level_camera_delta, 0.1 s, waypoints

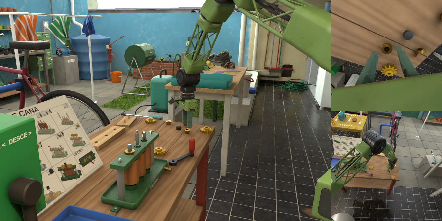R 106 482 1342, 0 100 0, -34 0 94, 48. Base. Camera 524, 0 29 96, 100 0 0

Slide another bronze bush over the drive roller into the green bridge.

R500507500501499500500 B500500500
